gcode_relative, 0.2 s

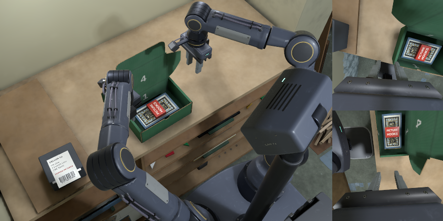R 471 -139 233, 0 0 -100, 100 3 0, 38. L 458 152 147, 0 0 -100, 17 -99 0, 39. Base. Camera -178 420 1239, 46 -31 -83, -57 -82 -1

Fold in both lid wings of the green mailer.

T1 G91 G1 X0.3 Y-0.4 Z-0.2
T2 G91 G1 X0.3 Y-0.4 Z-0.1
M100 (base) 1.6 -3.5 1.0
